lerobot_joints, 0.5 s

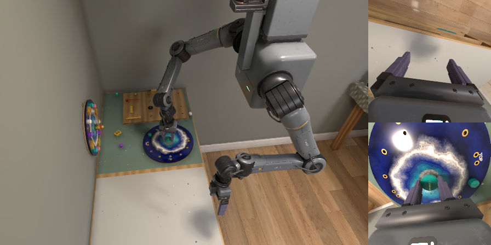R joints 60 28 -104 84 -59 -24 -112, 404 -151 49, 0 -1 -100, 96 -26 0, 41. L joints -37 10 6 134 11 -93 -6, 246 348 171, 9 18 -98, -7 98 18, 94. Torso joints 777. Base. Camera 499 887 1233, -12 -69 -71, -99 15 3
{"right_j1.pos": 59.8, "right_j2.pos": 28.1, "right_j3.pos": -103.7, "right_j4.pos": 84.3, "right_j5.pos": -59.1, "right_j6.pos": -23.7, "right_j7.pos": -111.7, "right_grip.pos": 44, "left_j1.pos": -36.6, "left_j2.pos": 9.9, "left_j3.pos": 5.7, "left_j4.pos": 134.2, "left_j5.pos": 11.3, "left_j6.pos": -93.0, "left_j7.pos": -5.6, "left_grip.pos": 100, "t1.pos": 777.2, "forward.pos": 0.0, "left.pos": 0.0, "turn_left.pos": 0.0}

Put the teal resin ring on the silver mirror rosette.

{"right_j1.pos": 59.1, "right_j2.pos": 27.5, "right_j3.pos": -104.0, "right_j4.pos": 82.7, "right_j5.pos": -57.9, "right_j6.pos": -23.6, "right_j7.pos": -112.8, "right_grip.pos": 33, "left_j1.pos": -36.6, "left_j2.pos": 9.9, "left_j3.pos": 5.7, "left_j4.pos": 134.2, "left_j5.pos": 11.3, "left_j6.pos": -93.0, "left_j7.pos": -5.6, "left_grip.pos": 100, "t1.pos": 777.2, "forward.pos": 0.0, "left.pos": 0.0, "turn_left.pos": 0.0}
